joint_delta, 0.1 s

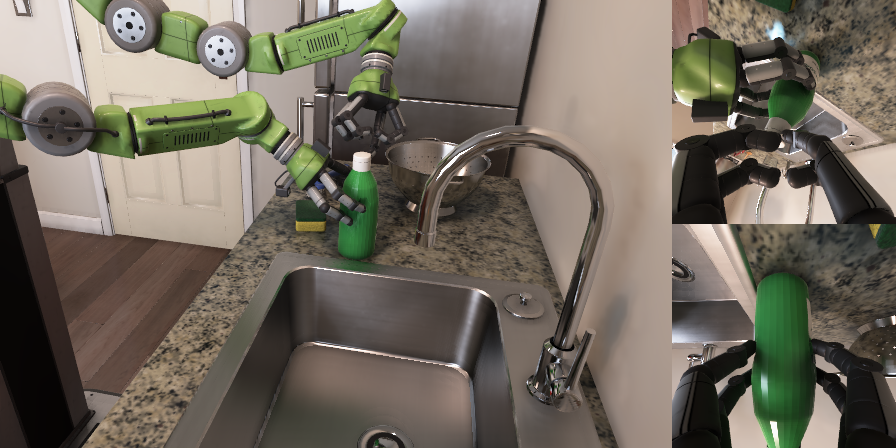R joints -40 7 50 34 123 62 127, 662 115 274, 81 0 -59, 0 100 0, 55, tips 19 -37 146, 18 35 146, -18 37 147, -18 -37 146. L joints 7 47 18 43 89 -138 -91, 674 133 375, 2 -57 -82, 85 44 -29, 0, tips 0 3 148, 18 -11 108, -18 -11 108, -18 11 108. Torso joints 832. Camera 770 -736 671, -15 88 -46, 98 19 4

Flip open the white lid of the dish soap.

R500501497500498497504485t500512498i500485497m500485498r500516497 L500497518498516483520500t499493496i500500500m500500500r500500500
